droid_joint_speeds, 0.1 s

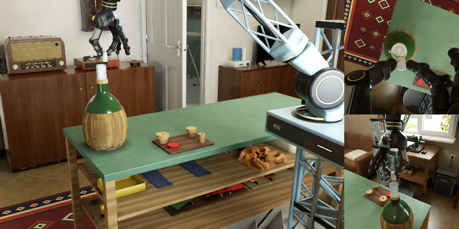R joints 21 42 -51 68 31 68 92, 599 -628 421, 9 -25 -96, -94 -35 0, 16, tips 0 -22 175, 30 96 176, 0 18 177, -30 99 175. Torso joints 509. Base. Camera 992 850 612, -41 -86 -30, -90 43 -1

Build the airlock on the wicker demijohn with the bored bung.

[0.10, 0.11, 0.04, -0.18, 0.04, 0.06, 0.02, 0.99, 0.000, 0.000, 0.000, 0.000, 0.000, 0.000, 0.000, 0.000, 0.000, 0.000, 0.000, 0.000, 0.000, 0.000, 0.000, 0.00]
